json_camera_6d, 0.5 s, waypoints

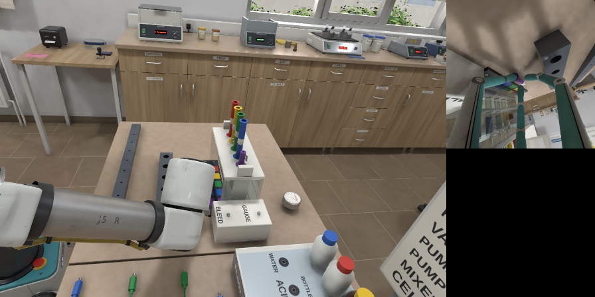R -79 120 705, -8 22 97, -57 -81 14, 22, tips 0 -18 199, 15 9 199, -15 9 200. Base. Camera 526, 10 -83 -55
{"arm": {"position": [-0.079, 0.120, 0.705], "rotation": [-0.815, 0.547, -0.193, -0.574, -0.807, 0.136], "gripper": 0.022, "thumb": [0.000, -0.018, 0.199], "index": [0.015, 0.009, 0.199], "middle": [-0.015, 0.009, 0.200]}, "base": [0.000, 0.000, 0.000]}

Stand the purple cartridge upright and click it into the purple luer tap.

{"arm": {"position": [-0.075, 0.098, 0.686], "rotation": [-0.811, 0.553, -0.190, -0.579, -0.803, 0.138], "gripper": 0.022, "thumb": [0.000, -0.018, 0.199], "index": [0.015, 0.009, 0.199], "middle": [-0.015, 0.009, 0.200]}, "base": [0.000, 0.000, 0.000]}
